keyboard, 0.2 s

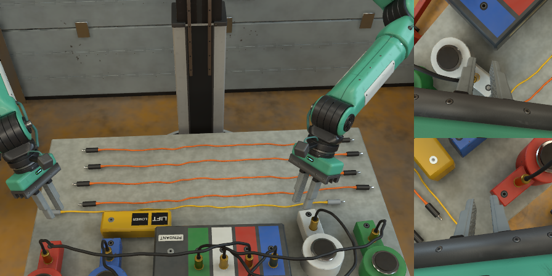R -356 994 701, 33 88 -33, -45 -16 -88, 21. L 214 961 702, -24 87 -43, -60 21 77, 21. Base. Camera 1108, 0 73 68, 100 0 0

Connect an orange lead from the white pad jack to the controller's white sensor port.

R> d8 f1 w13 i3 q3 j7 L> d26 f4 w19 i4 e4 l7
